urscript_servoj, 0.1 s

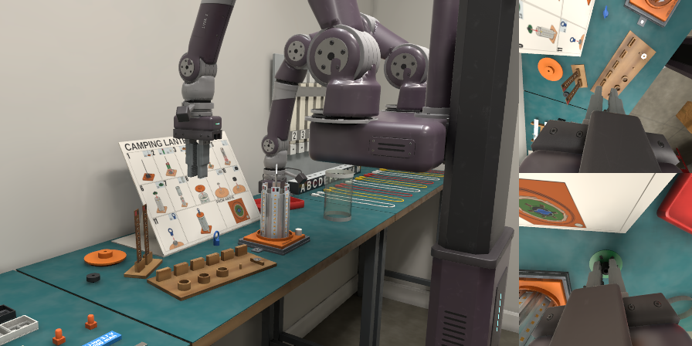R joints -1 58 35 76 0 12 -15, 436 -184 19, -1 0 -100, 26 -97 0, 15. L joints 2 18 33 106 0 22 -80, 393 202 220, 1 0 -100, -98 -21 -1, 14. Torso joints 816. Base. Camera -304 978 407, 56 -81 -18, -82 -57 2
servoj([-0.0127, 1.0102, 0.6050, 1.3346, 0.0048, 0.2042, -0.2540]) # right
rq_move(215) # right
servoj([0.0389, 0.3172, 0.5835, 1.8542, -0.0069, 0.3773, -1.3936]) # left
rq_move(216) # left
set_torso([0.816])
set_base([0.000, 0.000, 0.0000])

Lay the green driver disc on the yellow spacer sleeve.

servoj([-0.0126, 1.0113, 0.6038, 1.3333, 0.0049, 0.2062, -0.2513]) # right
rq_move(254) # right
set_base([0.000, 0.000, -0.0001])
